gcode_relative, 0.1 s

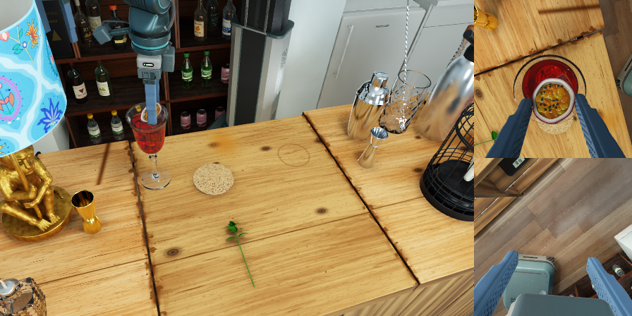R 794 -169 1213, 0 0 -100, 0 -100 0, 80. L 919 210 1213, 3 -5 -100, -86 -51 0, 49. Camera 1382 600 1688, -64 -27 -72, -46 89 7

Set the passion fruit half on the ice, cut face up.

T2 G91 G1 X0.1 Y0.3 Z0.6 A-1.6 B-0.4 C-0.8 S48.5
